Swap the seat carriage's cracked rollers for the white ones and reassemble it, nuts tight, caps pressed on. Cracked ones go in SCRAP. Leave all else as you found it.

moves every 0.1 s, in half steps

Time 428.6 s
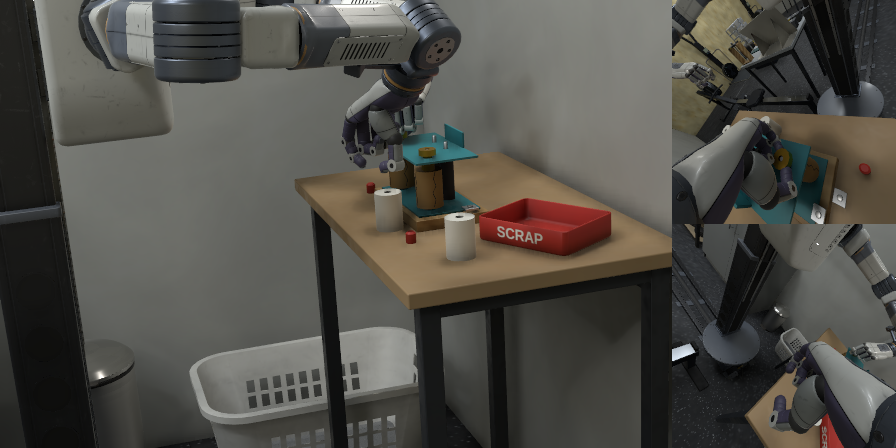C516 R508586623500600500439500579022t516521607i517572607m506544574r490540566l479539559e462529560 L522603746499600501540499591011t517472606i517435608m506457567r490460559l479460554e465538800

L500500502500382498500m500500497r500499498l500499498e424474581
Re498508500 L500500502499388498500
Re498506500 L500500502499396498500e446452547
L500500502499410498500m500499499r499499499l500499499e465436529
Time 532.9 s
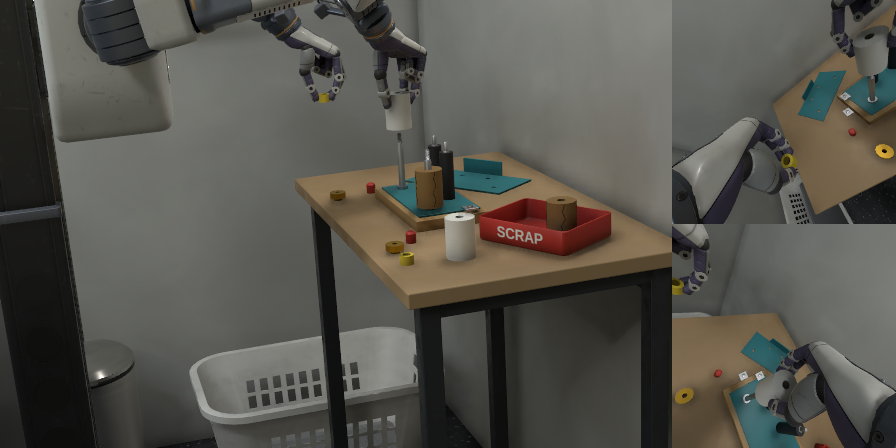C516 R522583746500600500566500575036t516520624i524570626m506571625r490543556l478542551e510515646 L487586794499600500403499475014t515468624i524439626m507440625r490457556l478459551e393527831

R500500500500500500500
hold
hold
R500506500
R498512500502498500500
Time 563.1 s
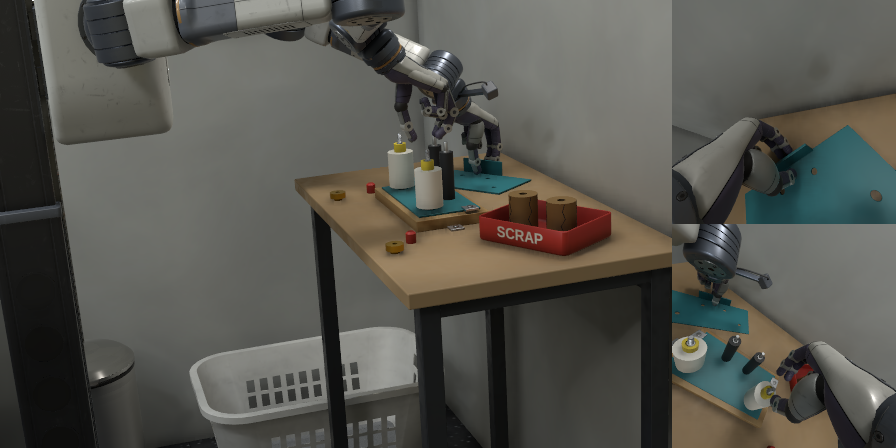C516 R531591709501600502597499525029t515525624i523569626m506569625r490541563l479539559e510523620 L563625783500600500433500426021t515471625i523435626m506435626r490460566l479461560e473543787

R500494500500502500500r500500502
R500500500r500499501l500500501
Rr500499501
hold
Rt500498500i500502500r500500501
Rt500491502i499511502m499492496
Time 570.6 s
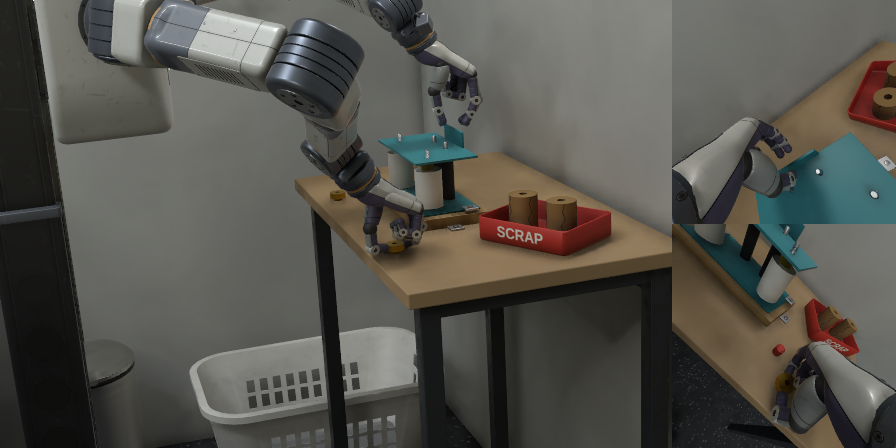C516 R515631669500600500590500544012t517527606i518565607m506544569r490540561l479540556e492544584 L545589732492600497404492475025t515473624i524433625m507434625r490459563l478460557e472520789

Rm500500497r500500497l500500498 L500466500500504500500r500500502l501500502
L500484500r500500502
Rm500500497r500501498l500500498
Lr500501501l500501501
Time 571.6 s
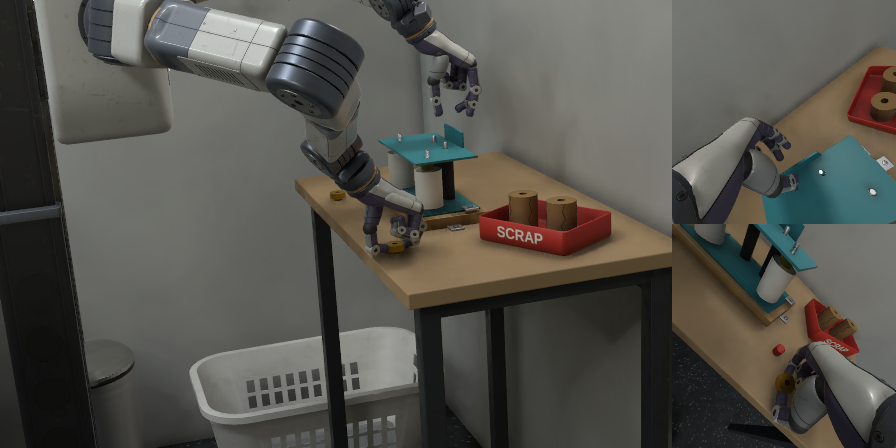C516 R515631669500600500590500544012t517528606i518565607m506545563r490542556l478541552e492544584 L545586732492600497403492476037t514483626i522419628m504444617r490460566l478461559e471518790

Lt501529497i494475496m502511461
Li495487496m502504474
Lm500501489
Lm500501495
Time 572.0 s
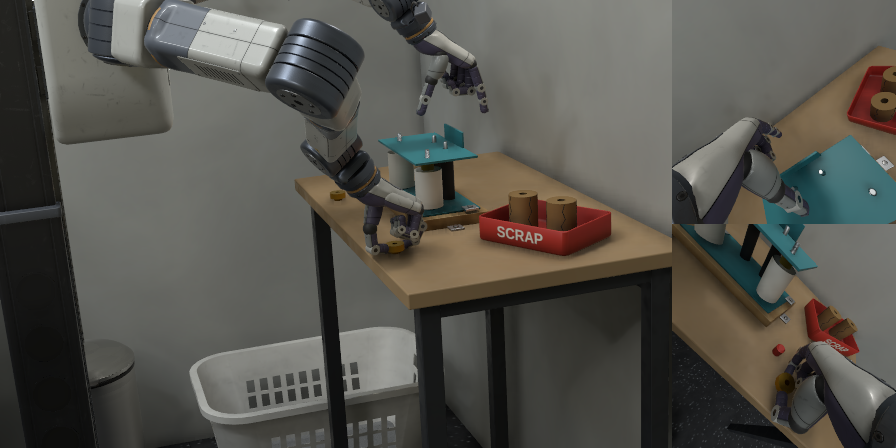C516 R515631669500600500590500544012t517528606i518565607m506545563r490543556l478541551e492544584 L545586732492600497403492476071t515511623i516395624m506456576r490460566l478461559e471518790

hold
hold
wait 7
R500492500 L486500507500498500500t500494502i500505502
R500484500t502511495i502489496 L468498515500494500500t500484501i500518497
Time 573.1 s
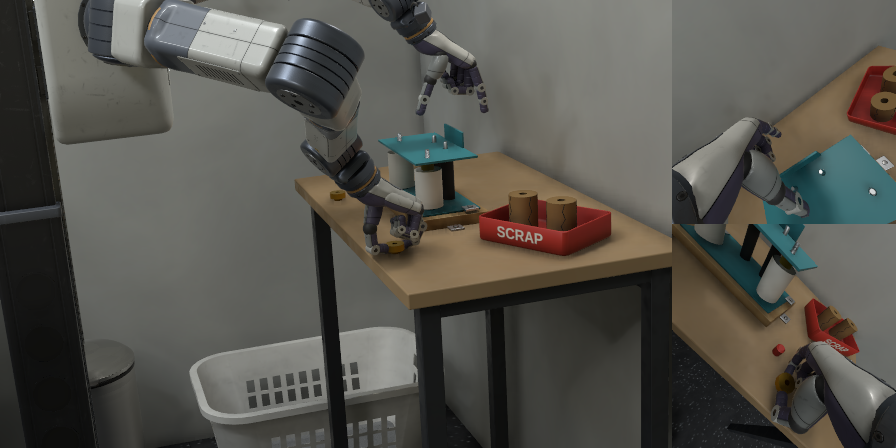C516 R515631669500600500590500544012t517528606i518565607m506545563r490543556l478541551e492543584 L545586732492600497403492476070t515511623i515396624m506456574r490460566l478461559e471518790

R501470502500496500500t502509496i501490497 L442496528502488499500t500485500i500517497
R502460509500492500500t502508497i502491497 L422494537502484499500t500490498i500512492
R509448516500488498500t501507497i501491497 L403498545502482499500t500493493i501512485e454484555
R511442525500486500500 L396504550502480499500t500489486i501511488e450486556
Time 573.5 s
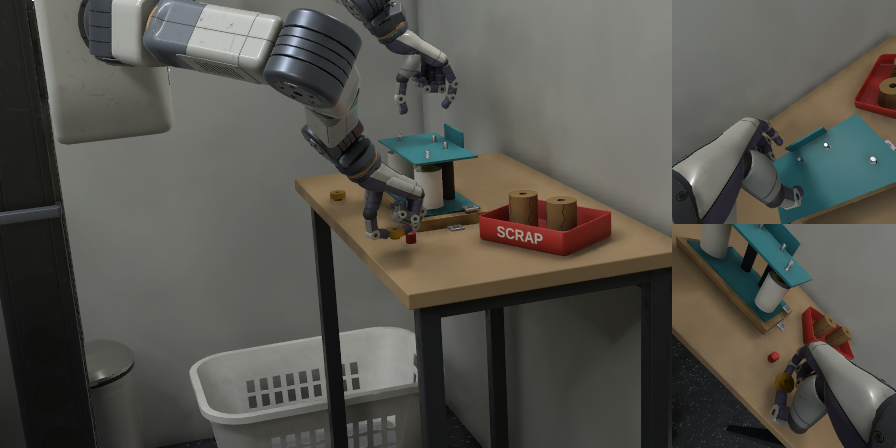C516 R516624671500600500588500548013t518528606i517566608m506545563r490543556l478541551e492540583 L531585738494600497406493467041t515494622i516419615m506456574r490460566l478461559e464516799

R515438532500484500500t500506498i501492497 L394516551503480497500t500490485i501509492e448494556
R516438537500482500500 L397530548502480499500t501490489i500502498e454506549
R517440541500482500500 L403546547502480499500t499501500i500503499
R519440543500482500500t501505498 L410560543502478499500t500500501i501505499m500500499r500500499l501500499
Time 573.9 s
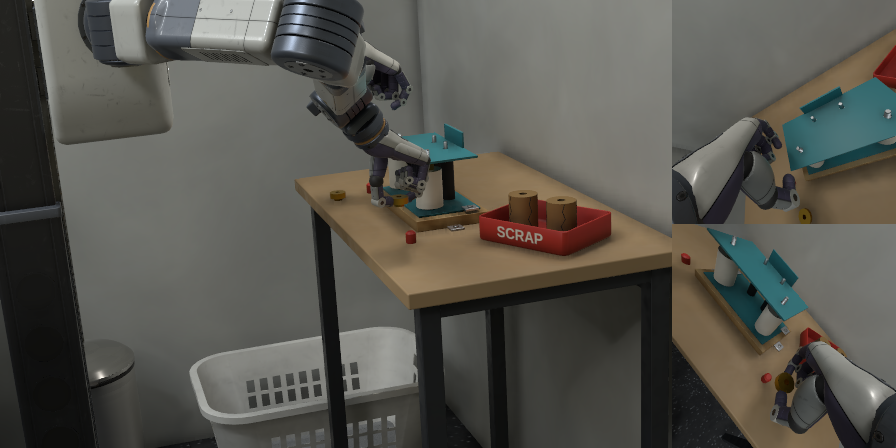C516 R519612677500600500582500557013t517527606i517566609m506545563r490543556l478541551e495532586 L512590748497600498411496455026t516482608i516427607m506456574r490460566l478461559e455517809

R523444544500482500500 L420576537502478499500t500499498i500501500m500500501r500500501l501500500
R524444549500482500500 L427588532502480499500t501495496i500501499m500500499r500500499
R523448551500484500500 L440596527502480499500t500493497i500502499m500500497r500500497l500500498e499556506
R523450552500484500500i501493497 L449598523502480499500t501498500i500499501m500500501r500500501l500500501e504558501
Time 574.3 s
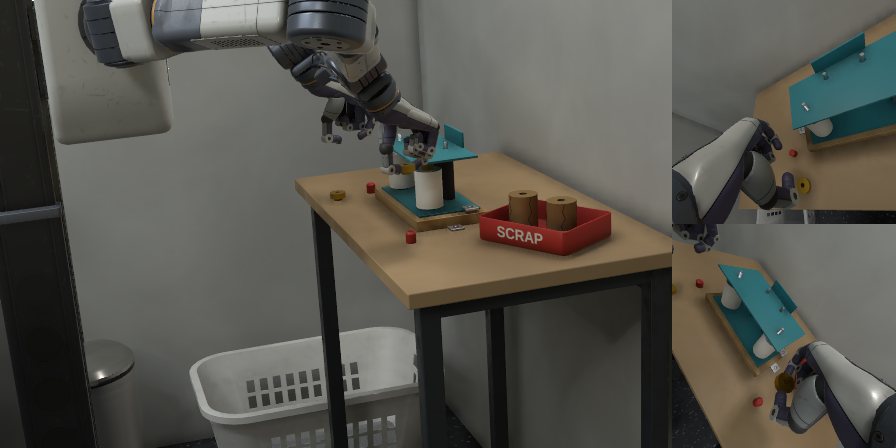C516 R523602686500600500575500566013t518527606i517566609m506545563r490543556l478541551e498525591 L498606754498600499418498443021t516479606i517430606m506456573r490460565l479461559e451526813

R525454553500482500500t500505498 L461592518502482499500m500500502r500500501l500500501e510556492
R526458555500482500500 L473582512502484499500t500501500e507556496
R527466560500482500500 L484560509500488498500e506544491
R525476559500484500500 L488542506500492498500e503530495
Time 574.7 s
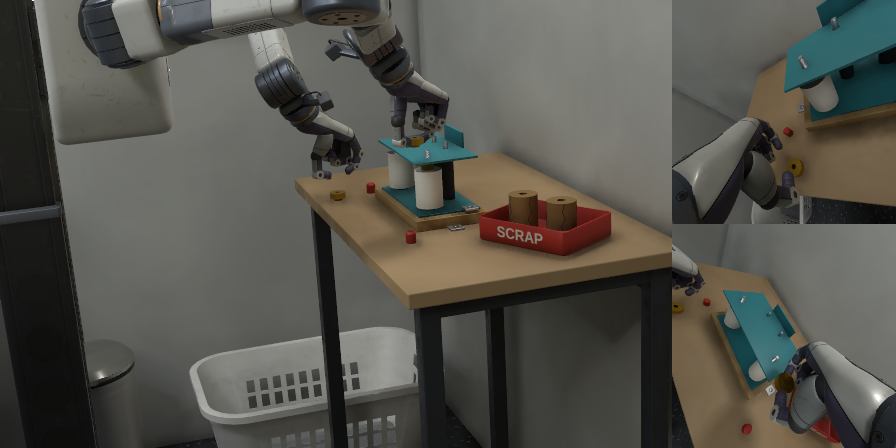C516 R527594697500600500567500574013t518527606i517566609m506545563r490543556l478541551e502519600 L492621757500600500425500434021t516479606i517428608m506456574r490460566l479461560e453536812

R525492553500486500500 L493522503e503514497
R520506546502488500500
R517516533502490500500
R511520523502492500500
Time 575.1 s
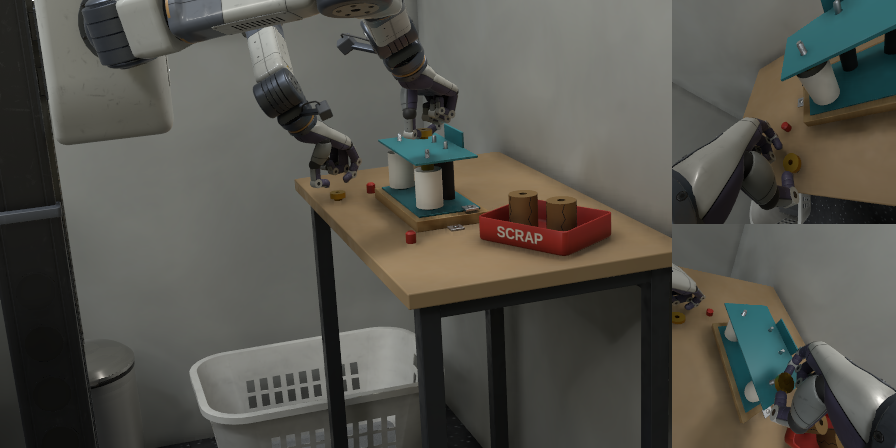C516 R531594706499600500560500580013t518527606i517566609m506545563r490543556l478541551e506518608 L491624757500600500426500433021t516479606i517428608m506456574r490460566l479461560e453538812

R507518514e508504520
R502514509500496500500
R501506504
hold
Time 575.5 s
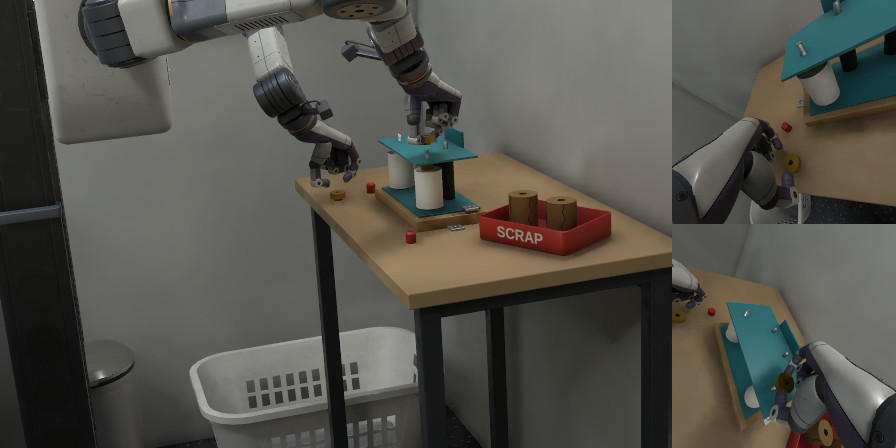C516 R532597708499600500558500582013t518527606i517566609m506545563r490543556l478541551e507519611 L491624757500600500426500433021t516479606i517428608m506456574r490460566l479461560e453538811

R500500500
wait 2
R500504500
R500510498499500498500
R500516498
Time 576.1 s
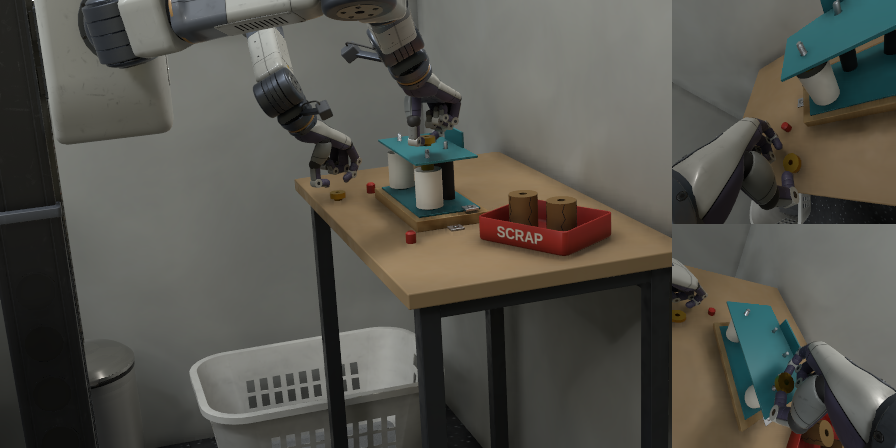C516 R533598708500600500558500582013t518527606i517566609m506545563r490543556l478541551e507519611 L491624757500600500426500433021t516479606i517428608m506456574r490460566l479461560e453538811

R499518498t500505498i502492496
R498518500
R500514500
R500508500
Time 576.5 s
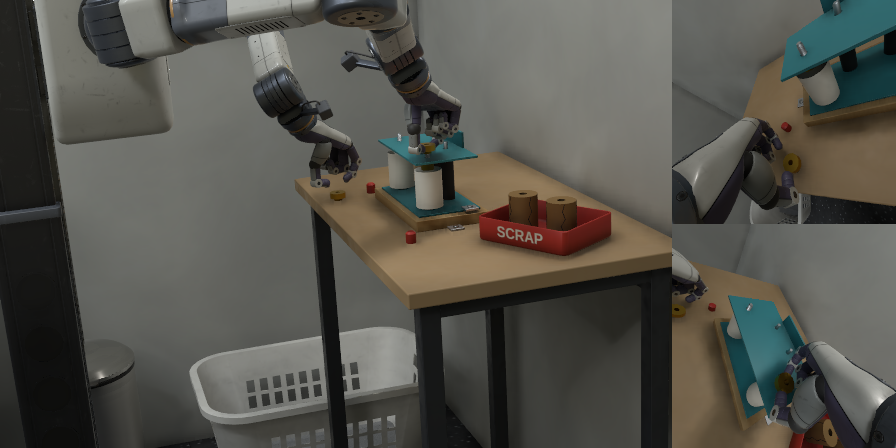C516 R532601708500600500558500582013t517527606i518566608m506545563r490543556l478541551e507521612 L491624757500600500426500433021t516479606i517428608m506456574r490460566l479461560e453538812

R500504500
hold
L500500500
hold
R500500500500504500500
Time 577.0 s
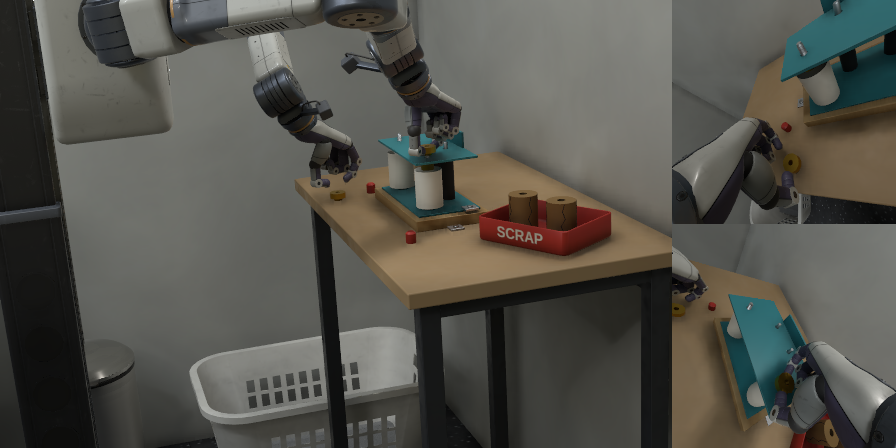C516 R532601708500600500558500582013t517527606i518566608m506545563r490543556l478541551e508522612 L491624757500600500426500433021t516479606i517428608m506456574r490460566l479461560e453538812

R500498500500508500500
R498500500500524500500
R498500500500548500500
R498500500500576500500
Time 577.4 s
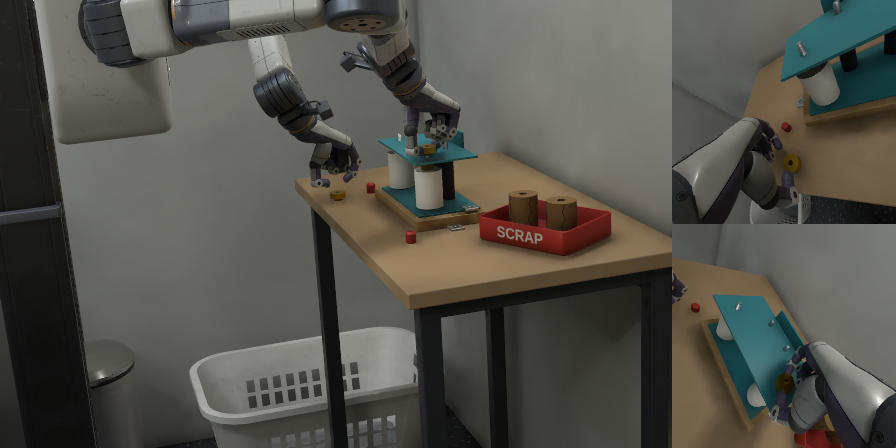C516 R532601708500600500574500568013t517527606i518566608m506545563r490543556l478541551e508523613 L491624757500600500426500433021t516479606i517428608m506456574r490460566l479461560e453538812

R498500500500600500500
R498500500500614500500e519516576
R498500500500618500500
R498498500498620500500
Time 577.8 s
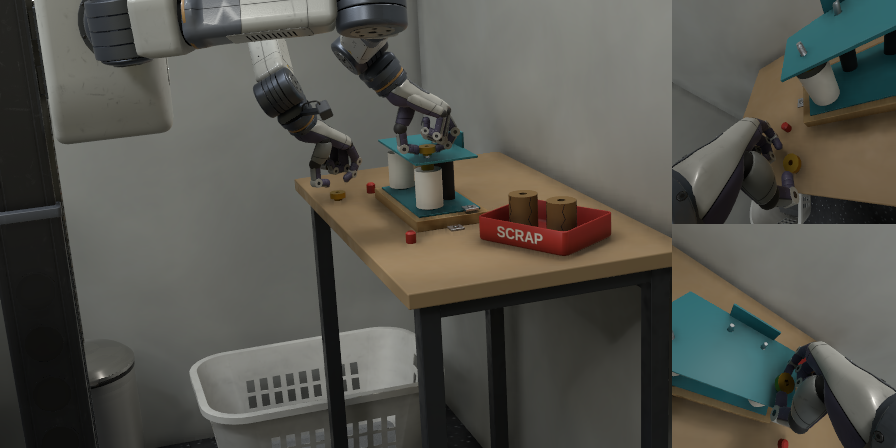C516 R532601708500600500600500501013t517527606i518565608m506545563r490543556l478541551e511527625 L491624757500600500426500433021t516479606i517428608m506456574r490460566l479461560e453538811

R498500501498620500500
R498500501498620500500
R498500501498620500500e497526594
R498500501498620501500e492492597 Le500500500
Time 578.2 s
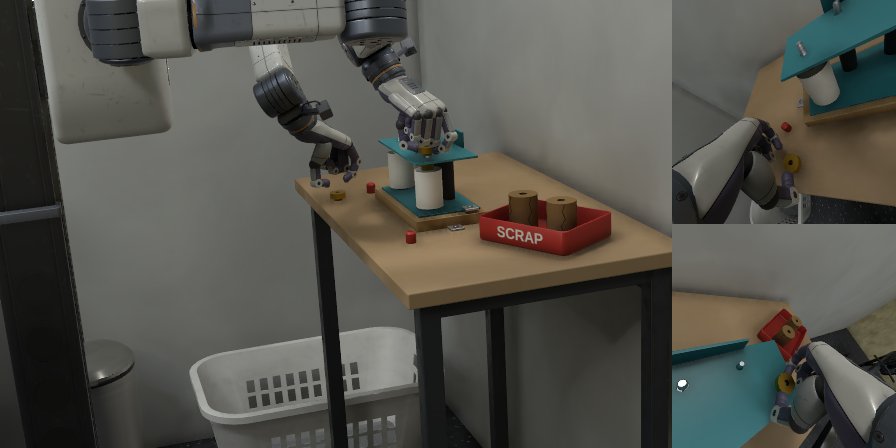C516 R531601708500600500572500431013t517527606i518565607m506545563r490543556l478541551e512533643 L491624757500600500426500433021t516479606i517428608m506456574r490460566l479461560e453538811

R500500502500620502500e486466595 Le500500498
R501498504500622500500e484466587
R500498502500622500500e484480570
R501500502500620500500
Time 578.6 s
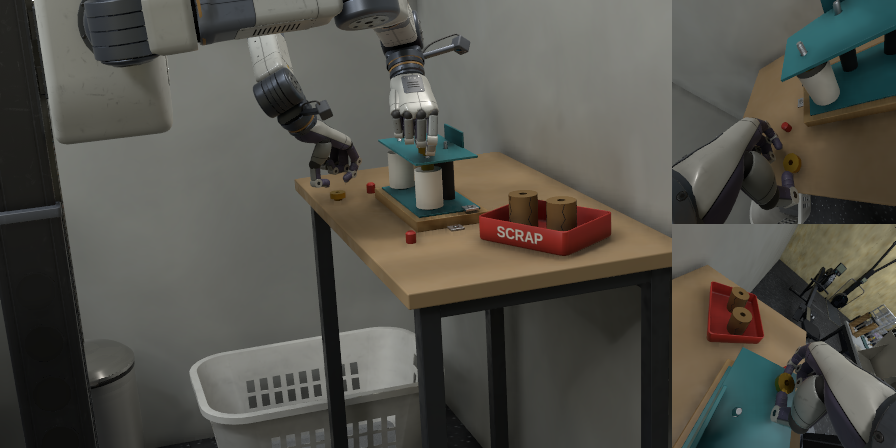C516 R531601708500600500501500400013t517527606i518565607m506545563r490543556l478541551e509528659 L491624757500600500426500433021t516479606i517428608m506456574r490460566l479461560e453538811

R501500502500620500500
R501500502500620500500
R501500502500620500500e500530500
R503500503502618500500
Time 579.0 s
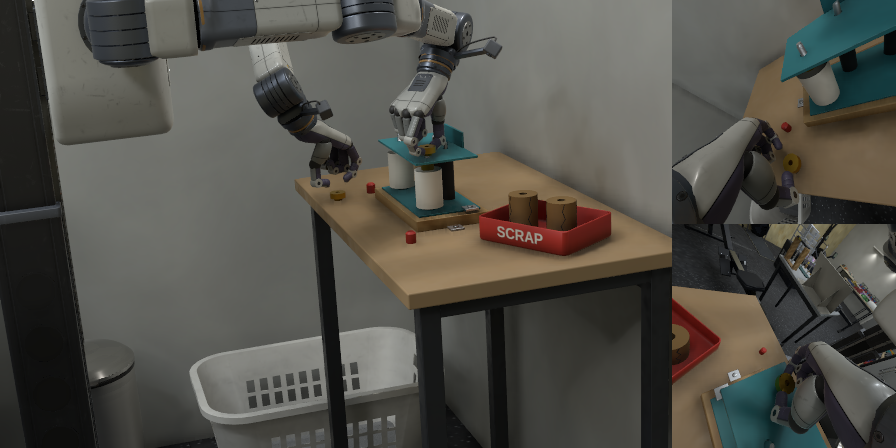C516 R531601709500600500430500429013t517527606i518565608m506545563r490543556l478541551e508533663 L491624757500600500426500433021t516479606i517428608m506456574r490460566l479461560e453538812

R503500503502620500500
R504500501500618500500
R504500501500620500500
R504500499500620500500
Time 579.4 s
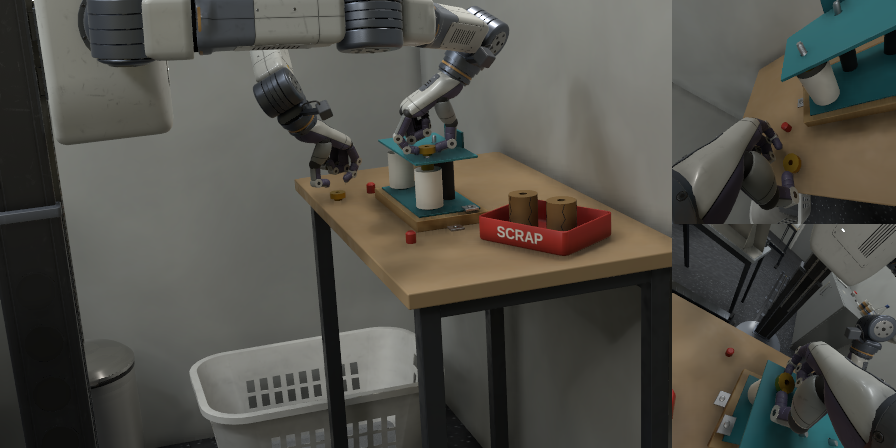C516 R532601709500600500400500499013t517527606i518566608m506545563r490543556l478541551e510537653 L491624757500600500426500433021t516479606i517428608m506456574r490460566l479461560e453538812

R504500499502620500500
R504500499502620500500
R505500497502620499500e496484374
R503500497500620498500
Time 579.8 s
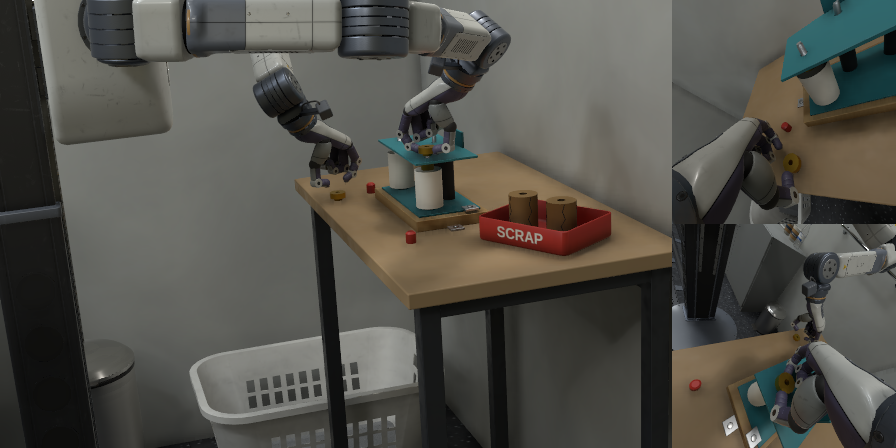C516 R532602709500600500428500570013t517527606i518566608m506545563r490543556l478541551e512536630 L491624757500600500426500433021t516479606i517428608m506456574r490460566l479461560e453538812

R503500497500620498500
R503498497502608499500
R501498496502588499500t502505499i500493498
R500498498502558499500
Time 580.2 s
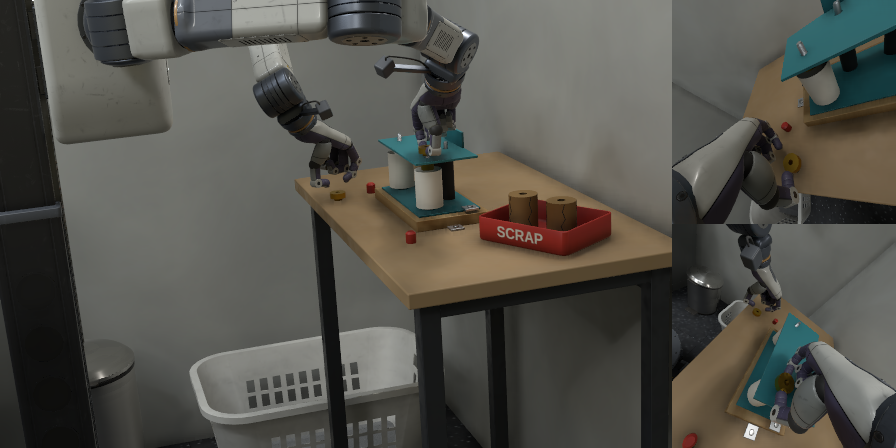C516 R533601708500600499486501599013t518527607i518566608m506545563r490543556l478541551e509529615 L491624757500600500426500433021t516479606i517428608m506456574r490460566l479461560e453538811

R500500498502528499500
R500500498
hold
hold
R500500498500490500500t500503499i500497499
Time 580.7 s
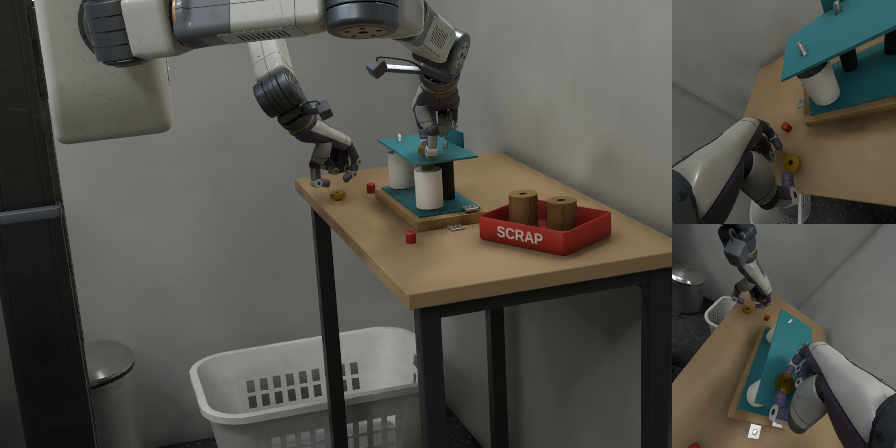C516 R533601708500600500494500600013t518527607i517565608m506545563r490543556l478541551e508526613 L491624757500600500426500433021t516479606i517428608m506456574r490460566l479461560e453538811

R500500500500476500500t499500500i500499500
R500502500498442500500t500498500i500502500
R500504502499408498500t500495500i500504500
R497504503500384500500i500503499
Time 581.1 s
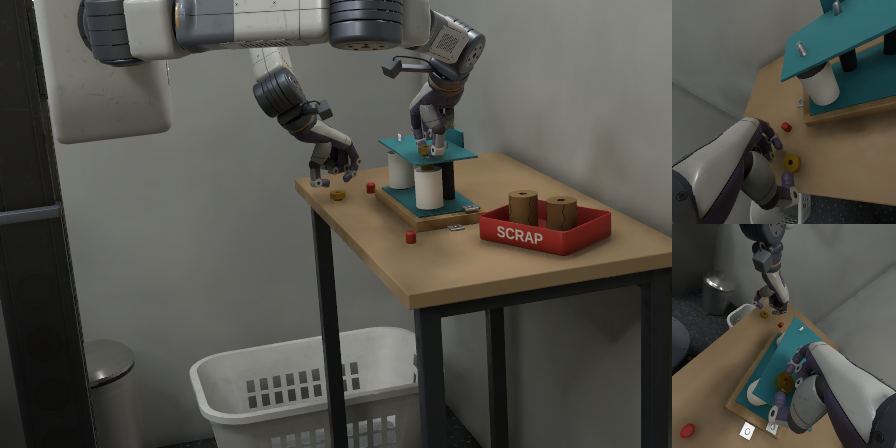C516 R533601708501600499462501592017t518525607i517569609m506545563r490543556l478541551e510532617 L491624757500600500426500433021t516479606i517428608m506456574r490460566l479461560e453538811

R497502503500376500500
R497500503500374500500t499500500m500499502r500499502l500499501
R496500501500374500500m500499506r500498504l500499503
R496500501500374500500m500498507r500497505
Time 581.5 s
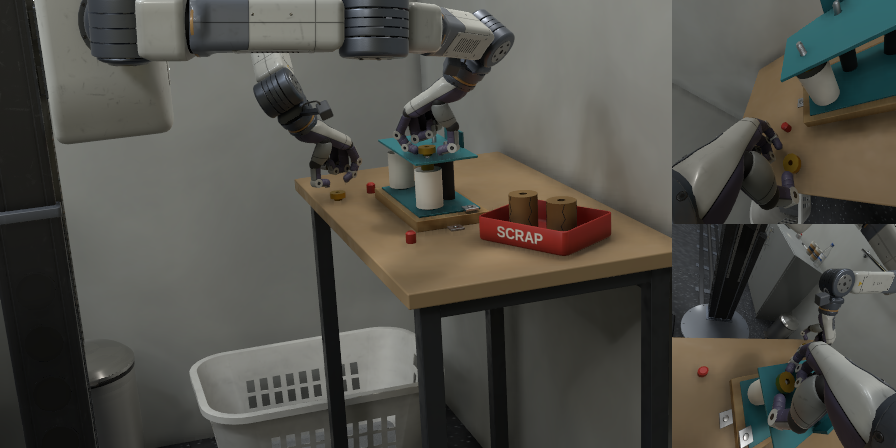C516 R532602709500600501407500536020t518523607i517570608m506544565r490542558l478540552e512538639 L491624757500600500426500433021t516479606i517428608m506456574r490460566l479461560e453538811

R498500500498374500500m500500506r500499506l501499505
R498498500498374500500m500500505
R498498500497374497500m500501504r500500504l500500503
R499498498499376498500l500500502
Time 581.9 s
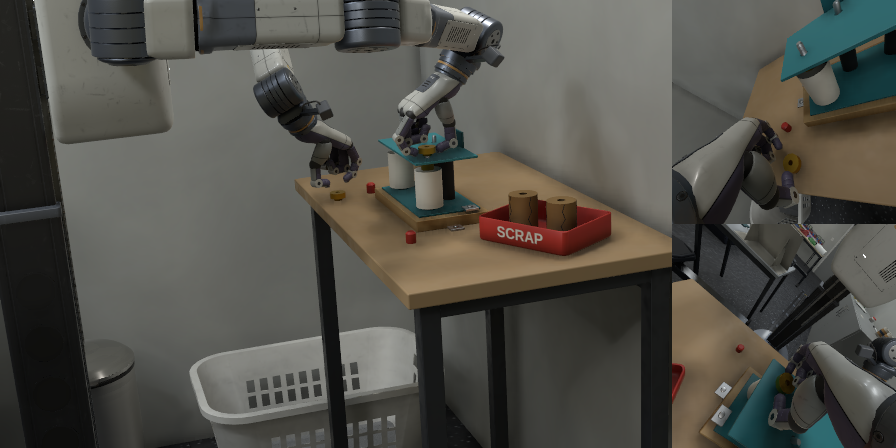C516 R532602709499600501410500457019t518523607i517570608m506543573r490541564l478540557e509537658 L491624757500600500426500433021t516479606i517428608m506456574r490460566l479461560e453538811

R499500498499374498500r500500502
R501500496499376498500
R500500498499374498500l501500501
R500500498499374498500
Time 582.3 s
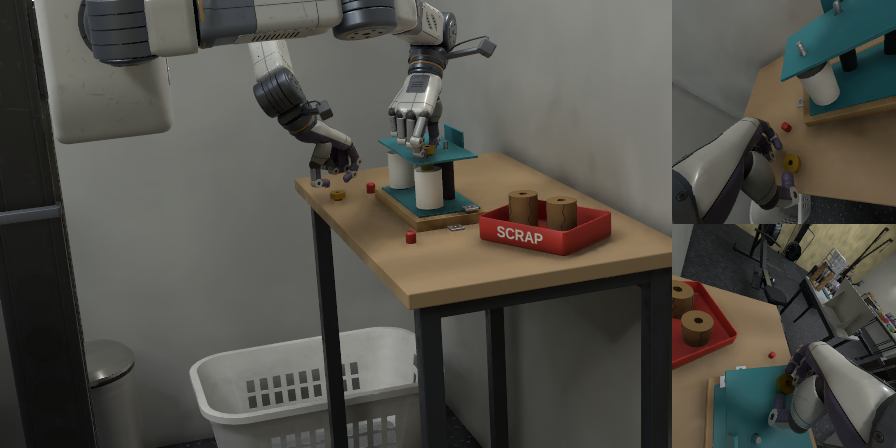C516 R531602708500600501470500405019t518523607i517570608m506544574r490541566l479539559e508531662 L491624757500600500426500433021t516479606i517428608m506456574r490460566l479461560e453538811

R500500498500374500500
R501500496500376500500e507446463
R503500497500378500500e508456446
R502500499500376500500
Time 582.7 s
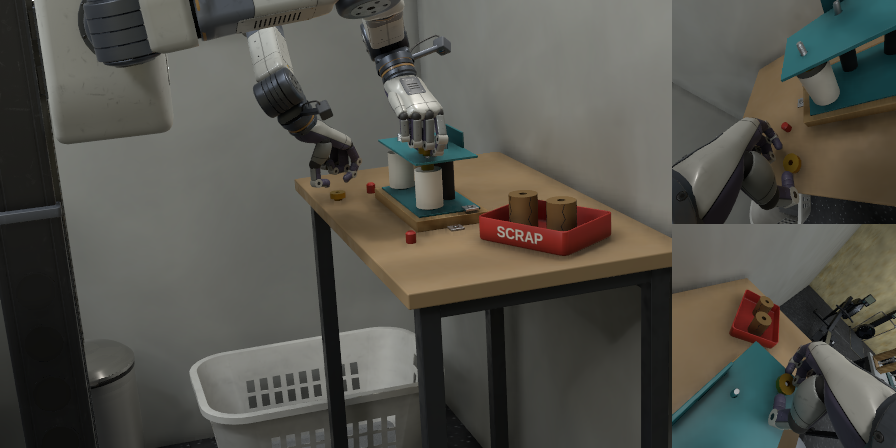C516 R532602708500600500549500413019t518523607i517570608m506544574r490541566l479539559e510522655 L491624757500600500426500433021t516479606i517428608m506456574r490460566l479461560e453538811

R502500499500376500500
R502498499500376500500
R500500498500376500500
R500500500500376500500
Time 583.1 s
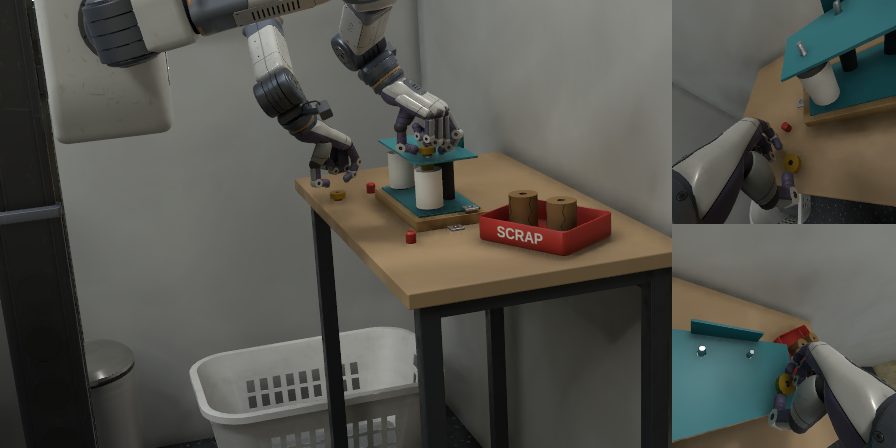C516 R532602708500600500597500477019t518523607i517570608m506544574r490541566l479539559e510515639 L491624757500600500426500433021t516479606i517428608m506456574r490460566l479461560e453538811

R502500500500378500500
R504500501500376500500
R504500501502380500500e483480422
R504500501502396500500e485488439
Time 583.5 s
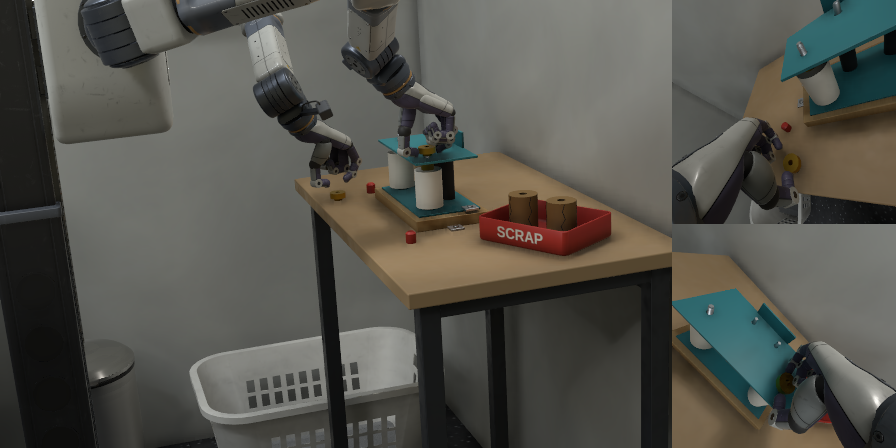C516 R532602708500600499584501555019t518523607i517570608m506544574r490541566l479539559e509512622 L491624757500600500426500433021t516479606i517428608m506456574r490460566l479461560e453538811

R504498501502422500500e491502459
R504498501502456500500
hold
R502500500500496500500
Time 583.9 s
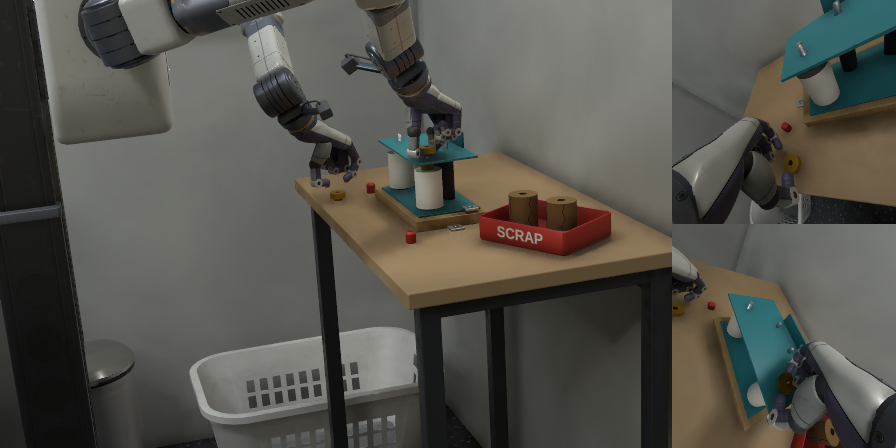C516 R532602708500600500558500581019t518523607i517570608m506544574r490541566l479539559e507512617 L491624757500600500426500433021t516479606i517428608m506456574r490460566l479461560e453538812

R502500500500500500500
hold
R500500500
Rt500505500i501495500
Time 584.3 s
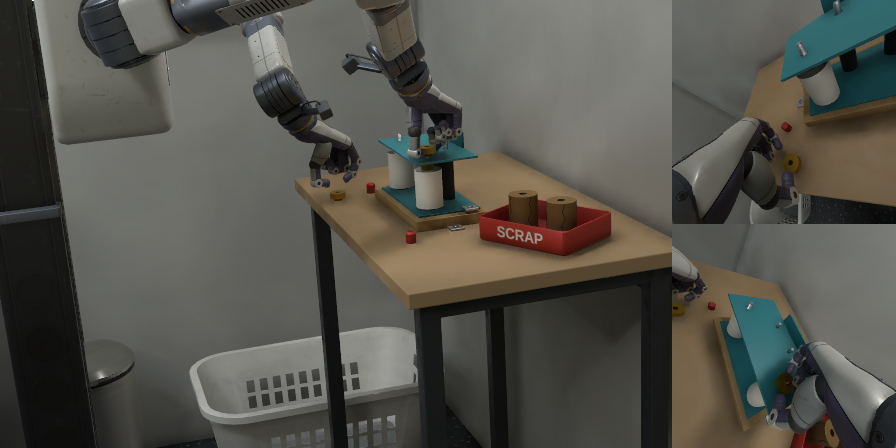C516 R533602708500600500558500581019t518523607i517570608m506544574r490541566l479539559e507512617 L491624757500600500426500433021t516479606i517428608m506456574r490460566l479461560e453538811

R500500500500504500500
R500500500500508500500t500505499i500495500
R500500500500512500500t500499499i500499499
R500500500500526500500t499503498i500496498m500500499r500500499l500500499
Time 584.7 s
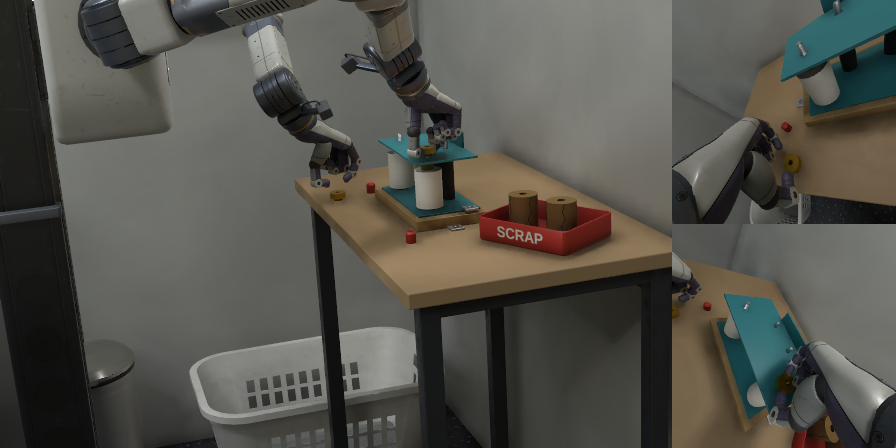C516 R533602708500600500563500578015t517525607i518566608m506544574r490541566l479539559e507513617 L491624757500600500426500433021t516479606i517428608m506456574r490460566l479461560e453538811

R500500500500548500500t500507497i501493496m500500497r500500497l500500497
R498500500500572500500t500509497i501492497
R498500500500596500500t501509497i501491497m500500497r500500497l501500497
R498500500500610500500t502509497m500500497r500500497
